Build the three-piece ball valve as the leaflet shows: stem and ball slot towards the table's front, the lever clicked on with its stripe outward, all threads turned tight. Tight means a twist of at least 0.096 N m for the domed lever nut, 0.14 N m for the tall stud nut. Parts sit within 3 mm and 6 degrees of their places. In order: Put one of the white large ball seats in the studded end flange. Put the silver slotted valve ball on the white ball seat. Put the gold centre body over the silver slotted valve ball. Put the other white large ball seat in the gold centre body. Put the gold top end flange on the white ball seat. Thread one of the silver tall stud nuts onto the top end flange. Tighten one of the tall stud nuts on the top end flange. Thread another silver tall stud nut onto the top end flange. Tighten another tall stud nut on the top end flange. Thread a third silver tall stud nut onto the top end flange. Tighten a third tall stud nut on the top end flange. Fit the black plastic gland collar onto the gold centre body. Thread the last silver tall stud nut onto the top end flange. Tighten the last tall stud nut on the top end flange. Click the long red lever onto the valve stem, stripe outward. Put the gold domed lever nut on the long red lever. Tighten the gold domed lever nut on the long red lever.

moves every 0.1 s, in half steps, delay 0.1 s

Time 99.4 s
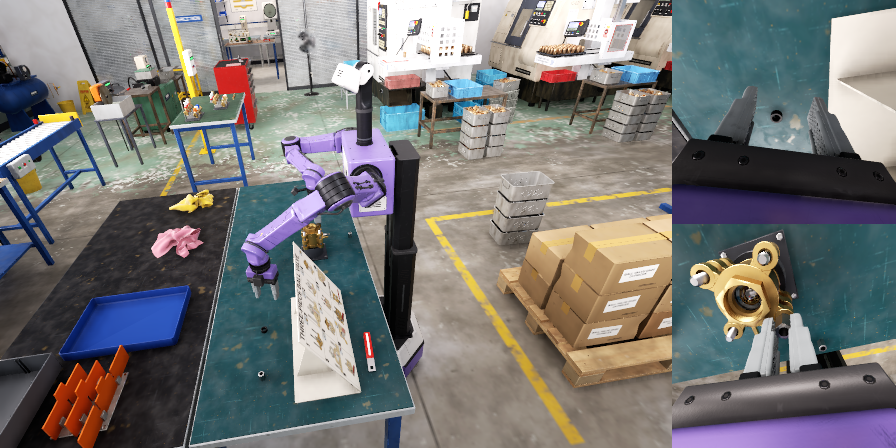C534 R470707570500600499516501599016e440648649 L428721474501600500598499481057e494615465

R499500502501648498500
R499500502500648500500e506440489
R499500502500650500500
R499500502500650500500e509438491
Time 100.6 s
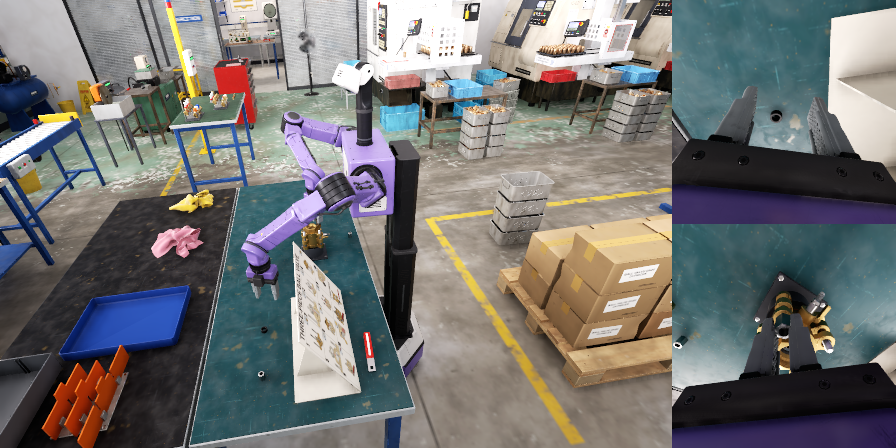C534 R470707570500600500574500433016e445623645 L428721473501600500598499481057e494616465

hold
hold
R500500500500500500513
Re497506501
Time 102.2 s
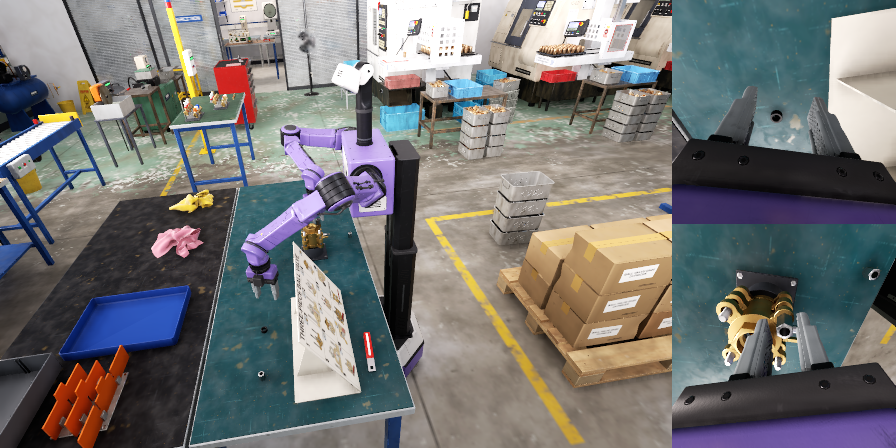C534 R470707570500600500579500562029e441641648 L428721473501600500598499481057e494616465

R500500500500350500500
R500500500499352502500e500564504
R500500500499352502500
R500500500499352502500e504562500
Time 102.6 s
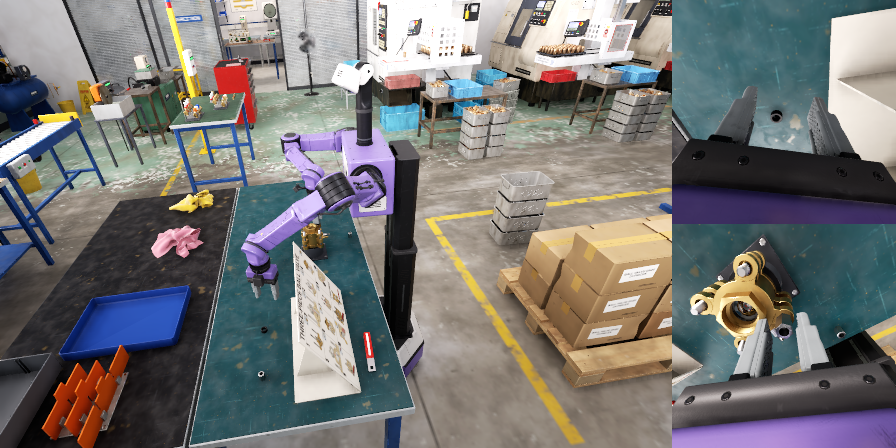C534 R470707570500600500507500600029e441651649 L428721473501600500598499481057e494616465

R500500500500352500500e506564501
R500500500500352500500
R500500500500350500500e511562497
R500500500500350500500
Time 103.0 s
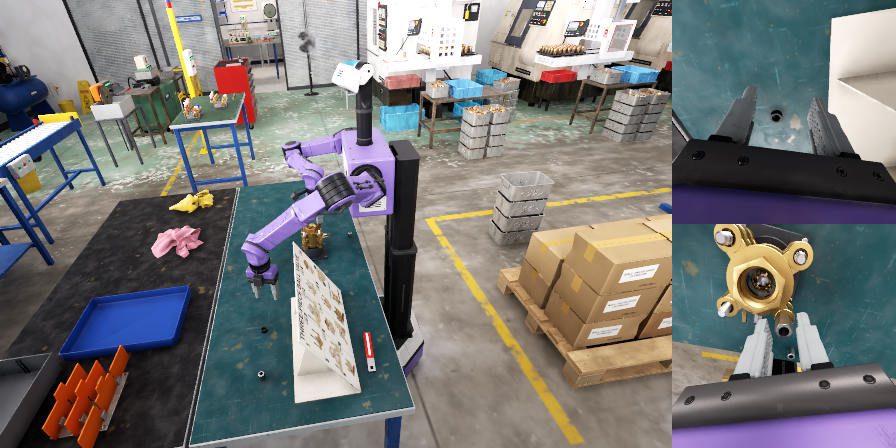C534 R470707570500600500432500573029e442661649 L428721474501600500598499481057e494615465

R500500500500350500500e514562494
R500500500500352500500
R500500500500358500500e519562494
R500500500499394502500
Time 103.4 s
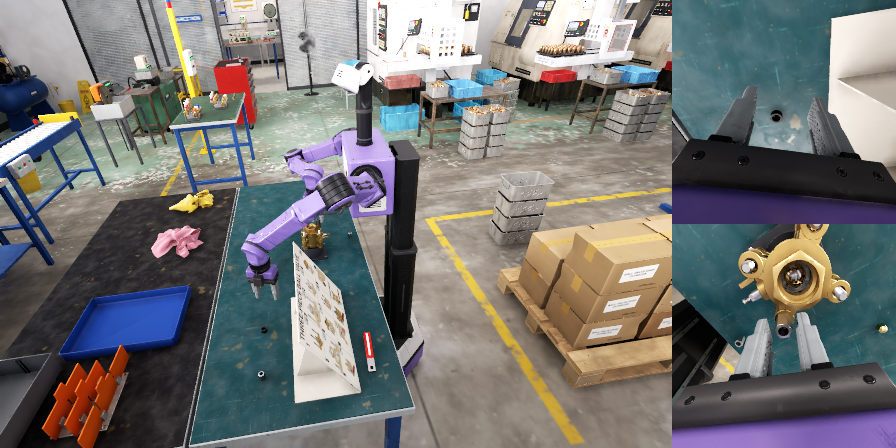C534 R470707570500600500400500499029e444670648 L428721473501600500598499481057e494616465

R502500501500434500500
hold
R500500500500490500500
R500500500
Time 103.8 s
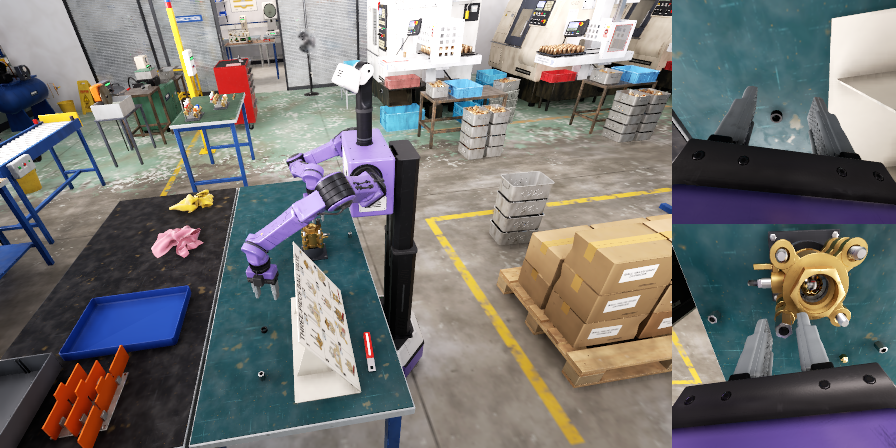C534 R470707570500600500404500470029e445674647 L428721474501600500598499481057e494615465

R500500500500500500471
hold
hold
hold
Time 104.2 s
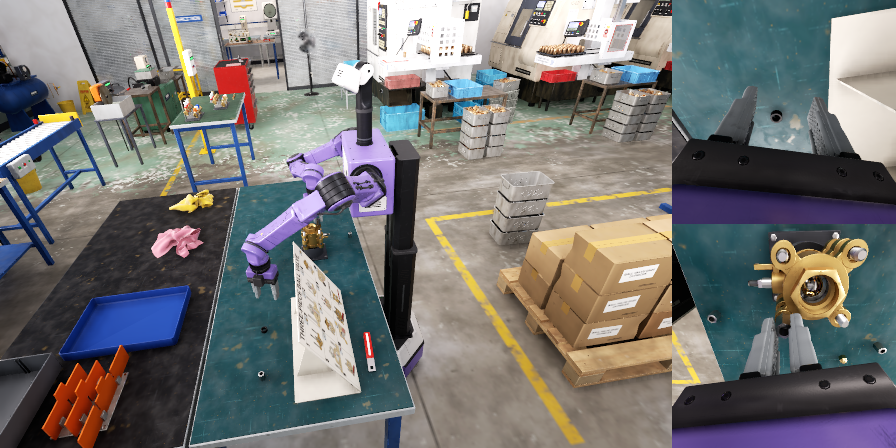C534 R470707570500600500405500470016e445674647 L428721474501600500598499481057e494615465

R500500500500508500500
R500500500500546500500
R500500500500590500500e487468507
R500500500500626500500
R500500500500642500500e484444505
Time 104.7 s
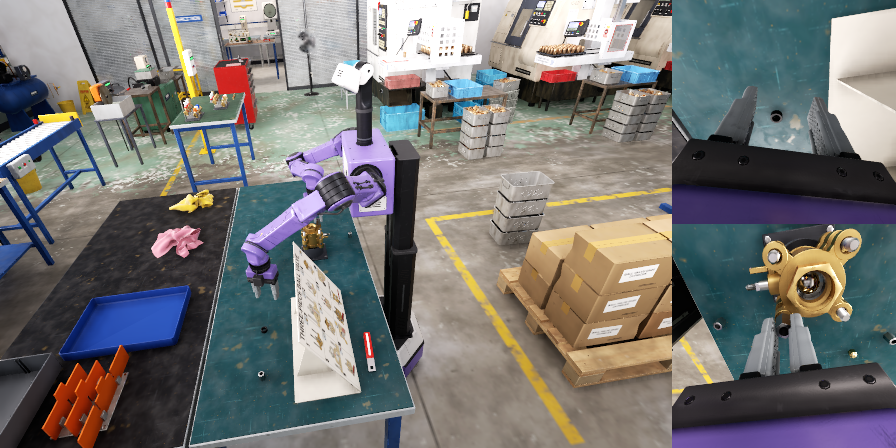C534 R470707570500600500400500498016e444669648 L428721474501600500598499481057e494616465

R500500500500648500500e485438503
R500500500500648500500e487440503
R500500500502648501500
R500500500500648500500e491438500
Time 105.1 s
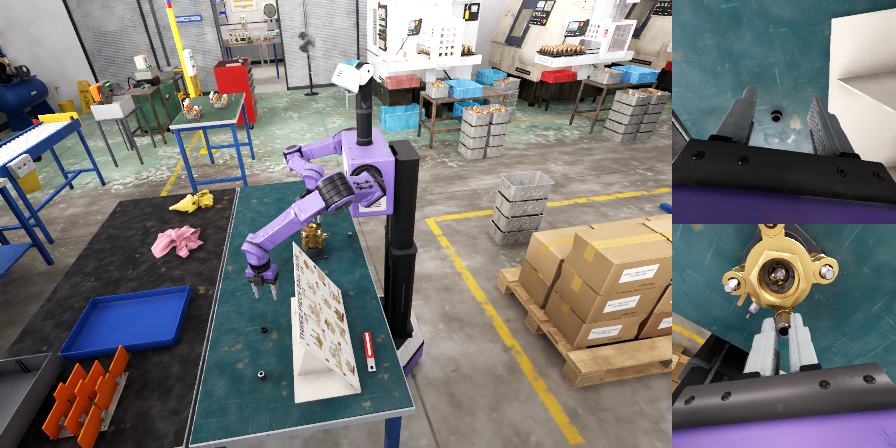C534 R470707570500600499430501572016e441660649 L428721474501600500598499481057e494616465

R500500500501650498500e493440501
R500500500501650498500
R500500500501650498500e498438495
R500500500500648500500e499438497
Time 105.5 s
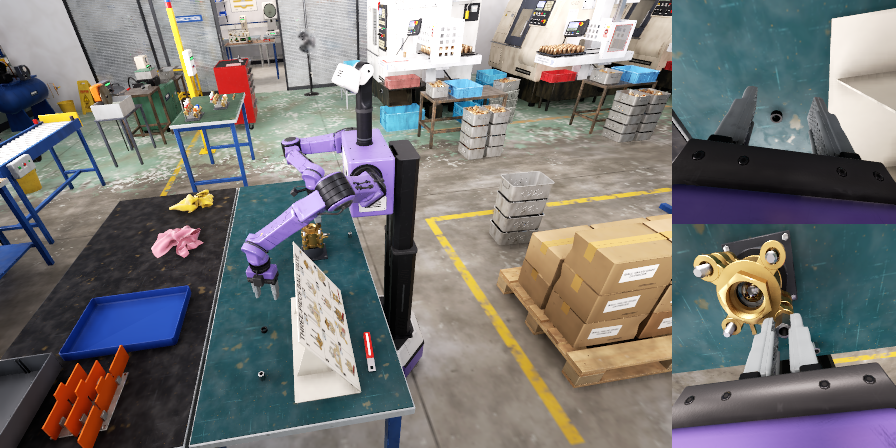C534 R470707570500600499506501600016e440649649 L428721474501600500598499481057e494616465

R500500500500648500500e502444492
R500500500500648500500
R500500500501650498500e505438494
R500500500501650498500e508438488
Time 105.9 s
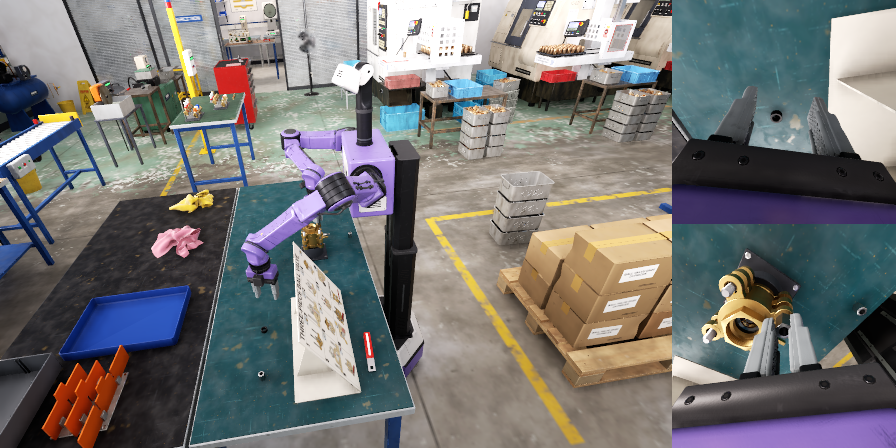C534 R470707570500600499577501563016e441640648 L428721474501600500598499481057e494615465

R500500500501650498500
R500500500501648498500e514438487
R500500500500648500500e515436488
R500500500500642500500
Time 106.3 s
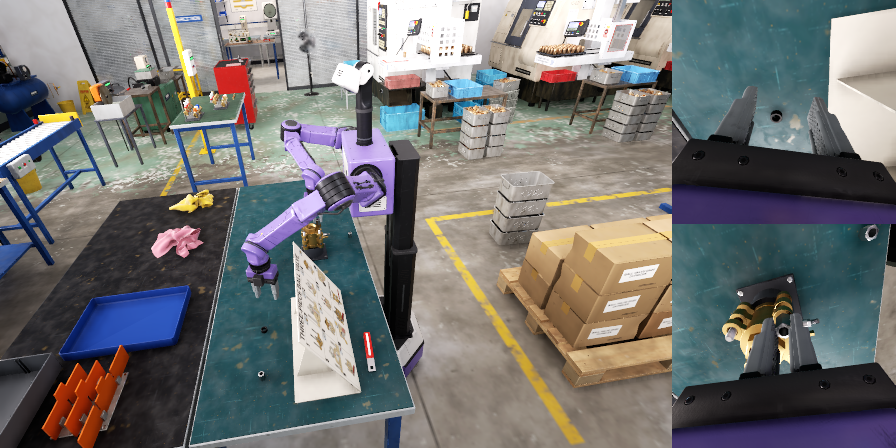C534 R470707570500600500599500485016e443629646 L428721474501600500598499481057e494616465

R500500500500608500500e514456487
R500500500500566500500
hold
hold
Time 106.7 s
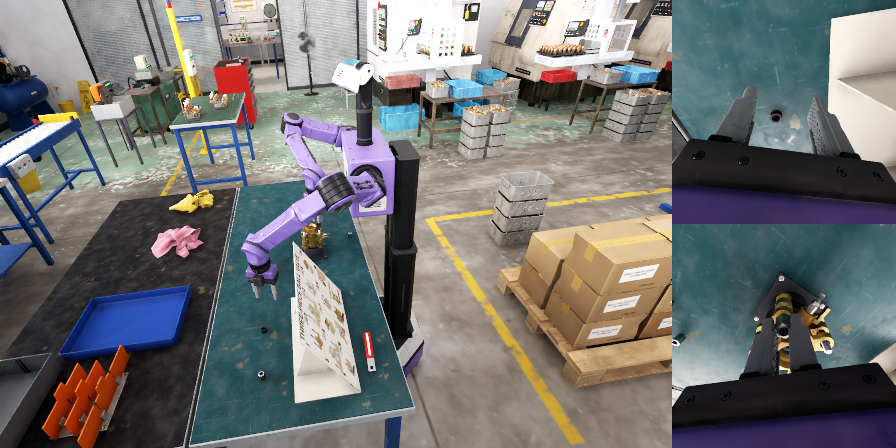C534 R470707570500600500575500434016e444624645 L428721474501600500598499481057e494615465

hold
hold
R500500500500500500513
hold
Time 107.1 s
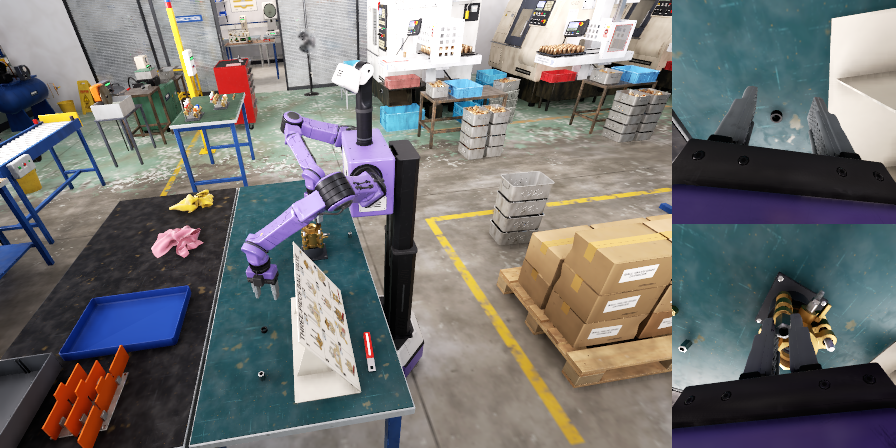C534 R470707570500600500574500432021e444624645 L428721474501600500598499481057e494615465

hold
hold
R500500500500494500500
R500500500500454500500
R500500500502410501500e487542507
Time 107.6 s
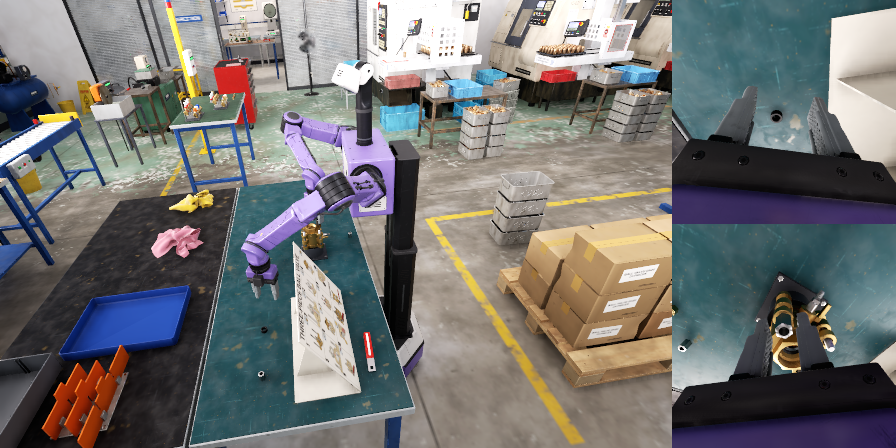C534 R470707570500600500577500436029e444624645 L428721474501600500598499481057e494615465

R499500502502374501500
R499500502500358500500e485566512
R499500502500352500500e486564513
R500500500500352500500e488566510
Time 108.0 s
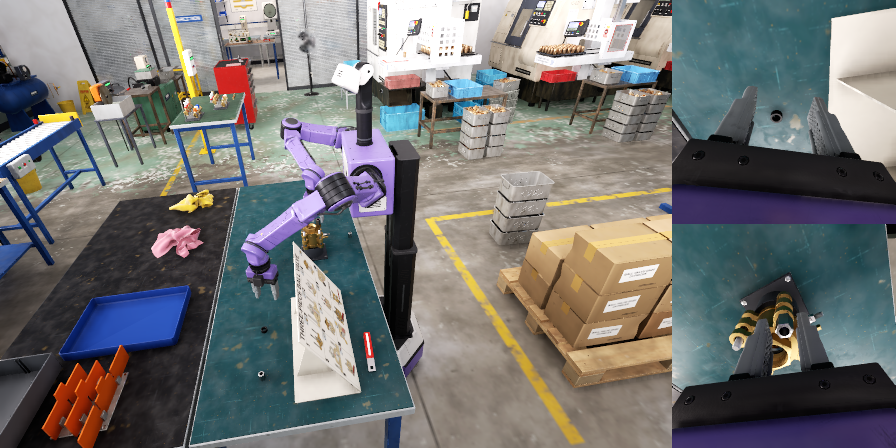C534 R470707570500600500600500504029e442633647 L428721474501600500598499481057e494616465

R500500500500352500500
R500500500500352500500e494562508
R500500500500350500500e495564504
R500500500499358502500
